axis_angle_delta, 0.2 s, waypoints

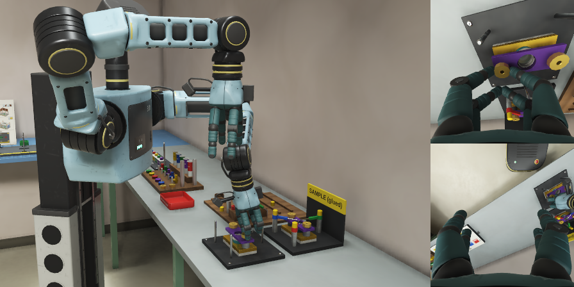R 389 -272 381, 0 0 -100, 0 100 0, 112, tips 19 -66 131, 19 66 131, -19 66 131, -19 -66 131. L 425 20 74, 20 7 -98, -35 94 0, 19, tips 18 17 131, 19 -18 131, -19 -6 126, -19 5 126. Base. Camera 509 -1156 566, -16 97 -20, 99 16 1

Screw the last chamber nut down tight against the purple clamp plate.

right position: 0.0 0.0 0.0; rotation: -1.00 -0.05 -0.02 0.1
left position: -0.4 0.4 0.5; rotation: 0.00 0.00 1.00 18.2; gripper: 2.2; thumb: 0.0 0.3 0.0; index: 0.0 -0.3 0.0; middle: 0.0 -0.3 0.0; ring: 0.0 0.3 0.0
base: 0.0 0.0 0.0
